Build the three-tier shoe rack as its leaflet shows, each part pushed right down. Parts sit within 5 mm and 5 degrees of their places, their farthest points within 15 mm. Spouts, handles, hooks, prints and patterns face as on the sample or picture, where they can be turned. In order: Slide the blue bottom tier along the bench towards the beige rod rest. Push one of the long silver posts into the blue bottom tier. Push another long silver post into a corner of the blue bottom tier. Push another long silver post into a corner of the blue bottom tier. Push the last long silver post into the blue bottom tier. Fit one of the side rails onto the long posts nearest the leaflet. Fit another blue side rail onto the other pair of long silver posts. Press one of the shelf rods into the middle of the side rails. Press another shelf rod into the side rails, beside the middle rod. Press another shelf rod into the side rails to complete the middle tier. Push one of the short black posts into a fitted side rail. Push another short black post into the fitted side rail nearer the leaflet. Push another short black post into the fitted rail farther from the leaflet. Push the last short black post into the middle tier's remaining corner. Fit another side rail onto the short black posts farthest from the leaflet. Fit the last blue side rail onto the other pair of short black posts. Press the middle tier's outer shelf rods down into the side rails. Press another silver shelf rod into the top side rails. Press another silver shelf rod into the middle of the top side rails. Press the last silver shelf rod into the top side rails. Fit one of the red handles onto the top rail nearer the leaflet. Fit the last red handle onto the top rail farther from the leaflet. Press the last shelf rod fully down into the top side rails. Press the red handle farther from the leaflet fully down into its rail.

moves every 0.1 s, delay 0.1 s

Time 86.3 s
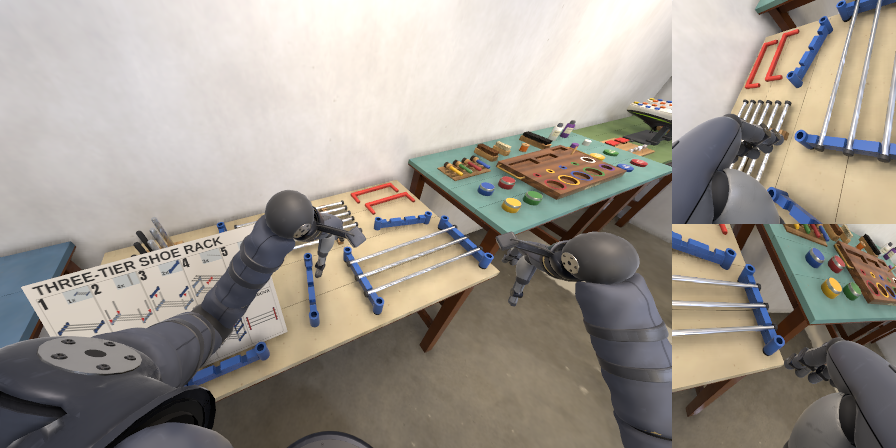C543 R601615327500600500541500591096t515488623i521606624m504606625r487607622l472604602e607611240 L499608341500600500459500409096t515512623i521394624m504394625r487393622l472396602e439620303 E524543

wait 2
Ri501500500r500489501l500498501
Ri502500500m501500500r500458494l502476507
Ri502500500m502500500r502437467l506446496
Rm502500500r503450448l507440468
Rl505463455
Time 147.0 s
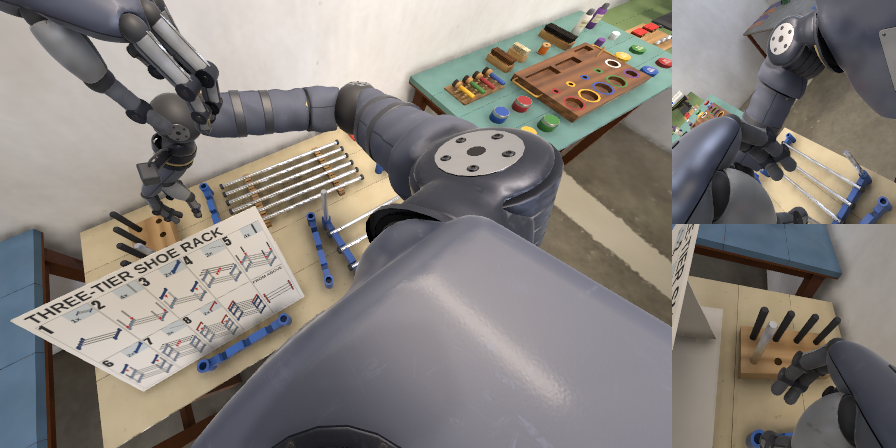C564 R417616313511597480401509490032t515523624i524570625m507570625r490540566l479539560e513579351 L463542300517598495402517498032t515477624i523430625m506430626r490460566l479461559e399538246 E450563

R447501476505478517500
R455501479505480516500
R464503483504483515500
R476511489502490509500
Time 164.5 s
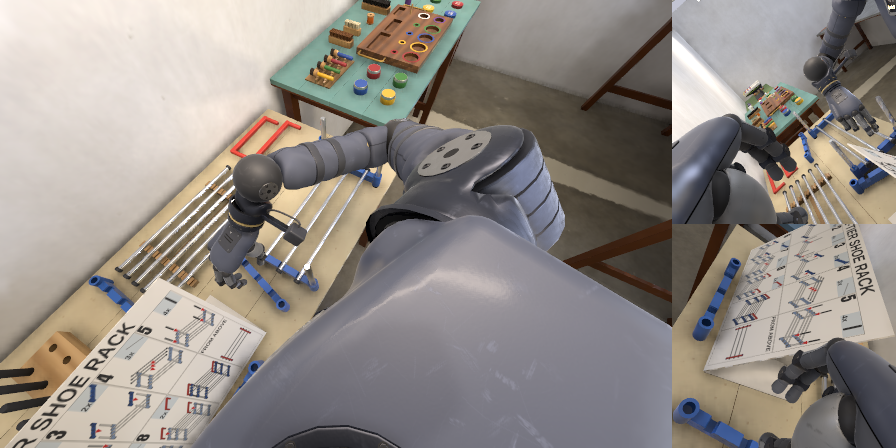C564 R457627285500600499430500428036t515521624i524572626m506572625r490540566l478540560e537595346 L376563246530591530435543437032t515477624i523430625m506430626r490460566l479461559e386560161 E450563

R487554511
R490547509
R494538506
R497529503
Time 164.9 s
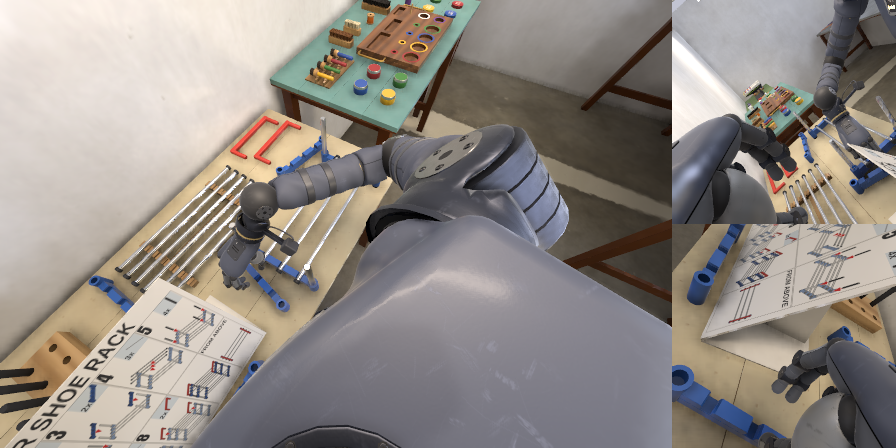C564 R451648289500600500430500428036t515521624i524572626m506572625r490540566l478540560e538602341 L376563246530591530435543437032t515477624i523430625m506430626r490460566l479461559e387560161 E450563

R500516501
R501505501
hold
hold
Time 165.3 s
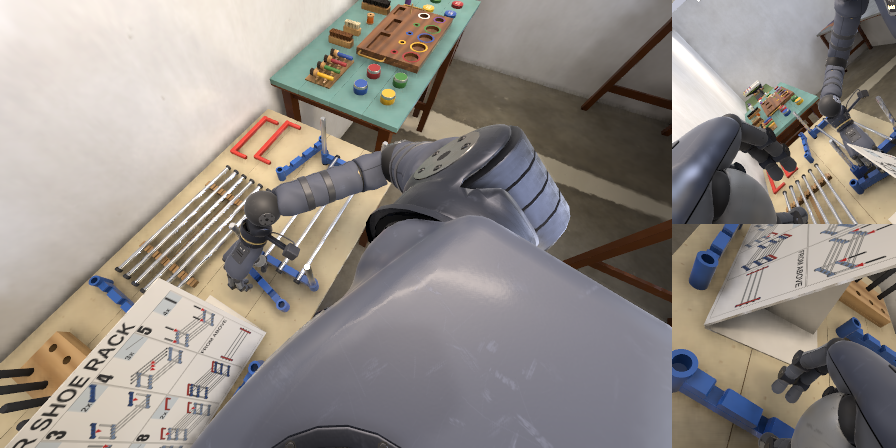C564 R451654290500600500430500428036t515521624i524572626m506572625r490540566l478540560e539604339 L376563246530591530435543437032t515477624i523430625m506430626r490460566l479461559e386560161 E450563

R499510502
R498519503501500500500
R499521501
R500517500
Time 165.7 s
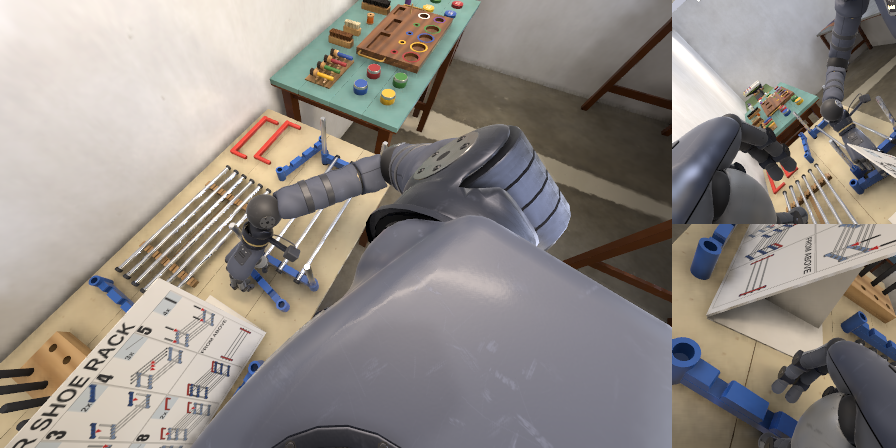C564 R450660290500600500430500428036t515521624i524572626m506572625r490540566l478540560e539605338 L376563246530591530435543437032t515477624i523430625m506430626r490460566l479461559e386560161 E450563

R500515500
R500512500
R500507500
hold
